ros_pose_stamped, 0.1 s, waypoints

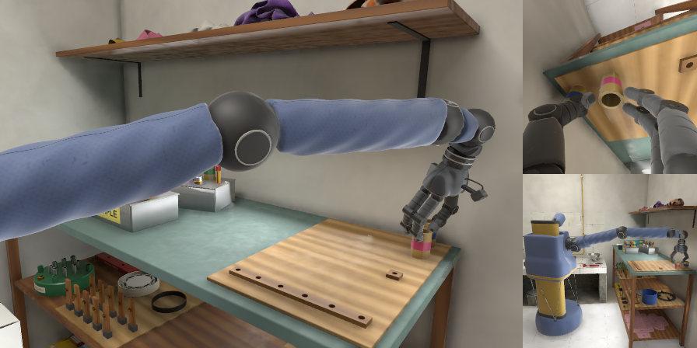R 25 -1295 80, 34 -1 -94, 1 100 -1, 46, tips 0 -35 176, 15 34 178, -15 34 178. Base. Camera -521 -526 372, 85 -49 -19, -49 -87 2
pose: {position: {x: 0.0246, y: -1.2946, z: 0.0802}, orientation: {x: 0.003, y: 0.985, z: -0.004, w: 0.171}}
gripper: {position: 0.0462}
thumb: {thumb_x: 0.0000, thumb_y: -0.0351, thumb_z: 0.1764}
index: {index_x: 0.0152, index_y: 0.0336, index_z: 0.1779}
middle: {middle_x: -0.0152, middle_y: 0.0336, middle_z: 0.1781}
base: {forward: 0.0000, left: 0.0000, turn_left: 0.000}

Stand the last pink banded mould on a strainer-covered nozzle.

pose: {position: {x: 0.0242, y: -1.2938, z: 0.0684}, orientation: {x: 0.001, y: 0.986, z: -0.003, w: 0.167}}
gripper: {position: 0.0461}
thumb: {thumb_x: 0.0000, thumb_y: -0.0338, thumb_z: 0.1763}
index: {index_x: 0.0152, index_y: 0.0337, index_z: 0.1778}
middle: {middle_x: -0.0152, middle_y: 0.0328, middle_z: 0.1780}
base: {forward: 0.0000, left: 0.0001, turn_left: 0.000}
